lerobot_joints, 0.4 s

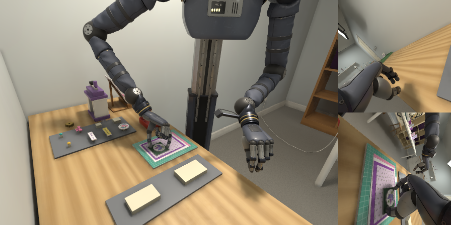R joints -9 61 -56 104 -58 2 43, 281 -228 31, 51 1 -86, 3 100 4, 35, tips 14 11 125, 15 79 125, 6 43 69, -10 41 61, -21 40 55. L joints -8 14 -42 94 119 42 -103, 444 72 74, 48 1 -88, -88 4 -48, 13, tips 15 -33 125, 24 -60 126, 6 -60 125, -10 -41 66, -21 -39 60. Torso joints 897. Base. Camera 883 -200 477, -89 1 -45, 0 100 2
{"right_j1.pos": -9.2, "right_j2.pos": 61.0, "right_j3.pos": -55.8, "right_j4.pos": 103.7, "right_j5.pos": -58.5, "right_j6.pos": 1.5, "right_j7.pos": 42.9, "right_grip.pos": 36, "right_thumb_x.pos": 14.2, "right_thumb_y.pos": 11.5, "right_thumb_z.pos": 124.5, "right_index_x.pos": 14.6, "right_index_y.pos": 79.4, "right_index_z.pos": 125.3, "right_middle_x.pos": 6.2, "right_middle_y.pos": 43.2, "right_middle_z.pos": 68.8, "right_ring_x.pos": -9.8, "right_ring_y.pos": 40.8, "right_ring_z.pos": 61.4, "right_little_x.pos": -21.4, "right_little_y.pos": 40.3, "right_little_z.pos": 55.4, "left_j1.pos": -8.2, "left_j2.pos": 14.0, "left_j3.pos": -42.2, "left_j4.pos": 94.4, "left_j5.pos": 119.1, "left_j6.pos": 42.0, "left_j7.pos": -102.6, "left_grip.pos": 13, "left_thumb_x.pos": 14.8, "left_thumb_y.pos": -32.7, "left_thumb_z.pos": 124.8, "left_index_x.pos": 23.9, "left_index_y.pos": -60.3, "left_index_z.pos": 125.6, "left_middle_x.pos": 6.0, "left_middle_y.pos": -60.4, "left_middle_z.pos": 125.3, "left_ring_x.pos": -10.0, "left_ring_y.pos": -40.6, "left_ring_z.pos": 66.5, "left_little_x.pos": -21.4, "left_little_y.pos": -39.5, "left_little_z.pos": 59.7, "t1.pos": 896.9, "forward.pos": 0.0, "left.pos": 0.0, "turn_left.pos": 0.0}

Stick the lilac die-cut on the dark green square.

{"right_j1.pos": -4.6, "right_j2.pos": 63.0, "right_j3.pos": -61.7, "right_j4.pos": 106.0, "right_j5.pos": -57.4, "right_j6.pos": -1.4, "right_j7.pos": 44.3, "right_grip.pos": 38, "right_thumb_x.pos": 14.6, "right_thumb_y.pos": 11.0, "right_thumb_z.pos": 124.5, "right_index_x.pos": 14.6, "right_index_y.pos": 79.5, "right_index_z.pos": 125.3, "right_middle_x.pos": 6.2, "right_middle_y.pos": 43.2, "right_middle_z.pos": 68.7, "right_ring_x.pos": -9.9, "right_ring_y.pos": 40.9, "right_ring_z.pos": 61.1, "right_little_x.pos": -21.1, "right_little_y.pos": 40.3, "right_little_z.pos": 55.4, "left_j1.pos": -8.2, "left_j2.pos": 14.0, "left_j3.pos": -42.2, "left_j4.pos": 94.3, "left_j5.pos": 119.2, "left_j6.pos": 42.0, "left_j7.pos": -102.6, "left_grip.pos": 13, "left_thumb_x.pos": 14.7, "left_thumb_y.pos": -32.0, "left_thumb_z.pos": 124.7, "left_index_x.pos": 23.8, "left_index_y.pos": -60.3, "left_index_z.pos": 125.6, "left_middle_x.pos": 6.0, "left_middle_y.pos": -60.6, "left_middle_z.pos": 125.3, "left_ring_x.pos": -10.0, "left_ring_y.pos": -40.6, "left_ring_z.pos": 66.5, "left_little_x.pos": -21.2, "left_little_y.pos": -39.5, "left_little_z.pos": 59.8, "t1.pos": 896.9, "forward.pos": 0.0, "left.pos": 0.0, "turn_left.pos": 0.0}
